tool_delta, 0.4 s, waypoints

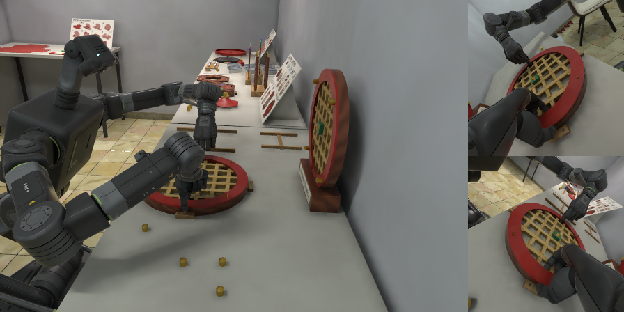R -110 513 804, 0 100 0, 3 0 100, 17, tips 15 24 124, 15 67 125, 7 45 63, -10 43 56, -22 42 51. L -98 513 1101, 0 100 1, 4 -1 100, 16, tips 15 -26 124, 16 -69 125, 6 -44 63, -10 -42 56, -22 -41 51. Base. Camera 547, 1 42 91, 100 -4 0

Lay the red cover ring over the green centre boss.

R500500502500500500485t501512498i501489497m500500500r500499500l500500500 L500500502500500500485t501488497i501511498m500500500r500500500l500500500 B500500500
